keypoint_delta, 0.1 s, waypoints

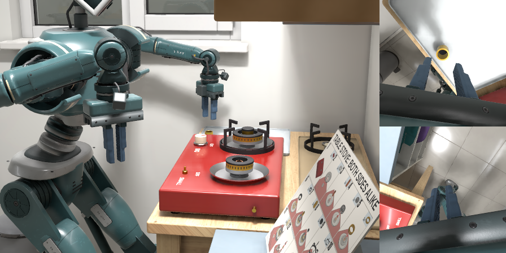R -155 365 1129, 1 100 0, -87 0 -49, 12. L 66 510 2052, -1 100 0, 55 1 -83, 40. Base. Camera 602, 0 26 97, 100 1 0

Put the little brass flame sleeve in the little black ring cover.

R499500499502500502502500502 L500522499 B500500500
